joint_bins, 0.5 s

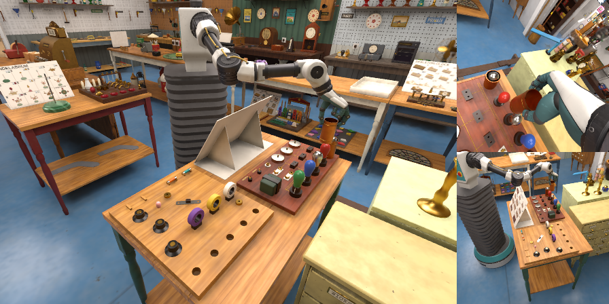R joints 12 66 75 59 -58 8, 445 -668 227, 0 0 -100, 94 -34 0, 47, tips 15 14 124, 24 76 125, 6 77 126, -10 42 56, -22 42 51. Torso joints 445. Base. Camera -135 -1423 597, 18 84 -51, 98 -20 1

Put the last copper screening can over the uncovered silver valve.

106 141 128 145 146 130 87 128 128 128 128 128 128 128 128 128 128 128 128 128 128 128 128 128 128 128
